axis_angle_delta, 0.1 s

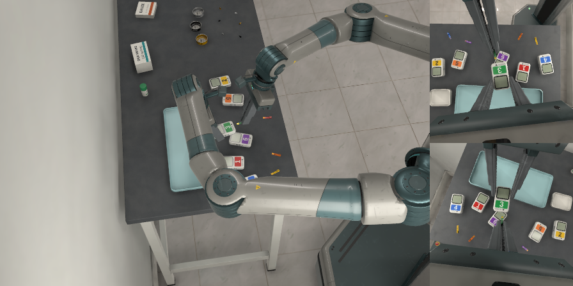R 633 171 101, 15 26 -95, 86 -51 0, 5. L 676 259 93, -15 -25 -96, -86 50 0, 44. Camera 39 890 1428, 39 -37 -84, -75 -66 -5

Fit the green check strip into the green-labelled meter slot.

right position: 0.4 0.8 0.1; rotation: 0.29 -0.95 0.14 0.1; gripper: 0.0
left position: 0.0 0.0 0.0; gripper: 3.4
